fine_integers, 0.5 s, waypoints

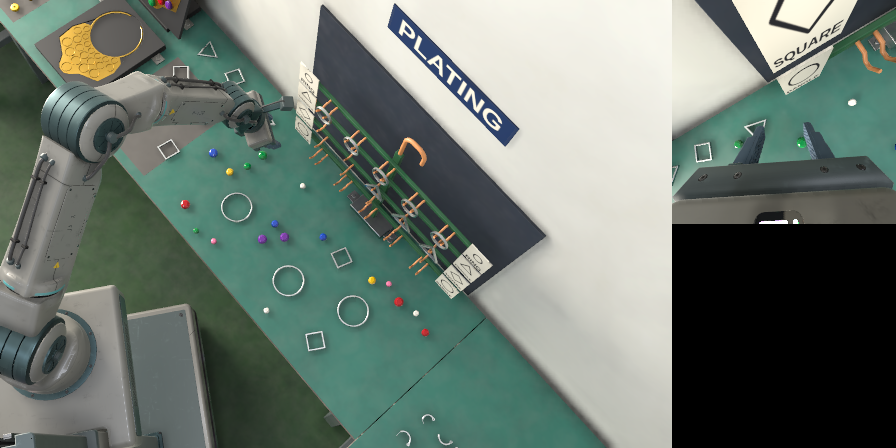R 466 -482 68, 12 -37 -92, -99 -10 -10, 55. Base. Camera -181 -359 1485, 28 -15 -95, -21 -97 9
46602,-48244,6783,21344,-19752,5153,5494,0,0,0

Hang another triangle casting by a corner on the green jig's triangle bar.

53313,-48205,5345,18197,-21959,3311,5494,-11,-1,2
